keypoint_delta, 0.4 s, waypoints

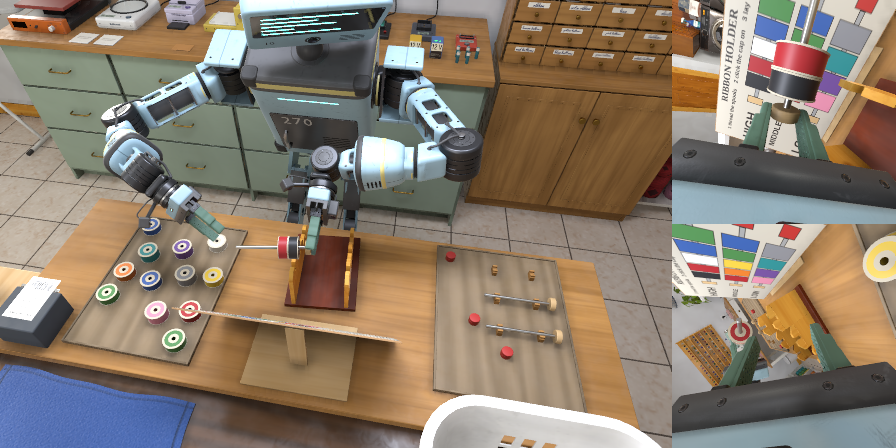R -287 768 697, 75 56 -36, -42 82 39, 62. L -57 750 635, -17 40 -90, -1 91 41, 30. Base. Camera 955, 0 73 68, 100 0 0

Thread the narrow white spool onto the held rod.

R511503545473571518413534479 L564500500500471488500526512 B500500500
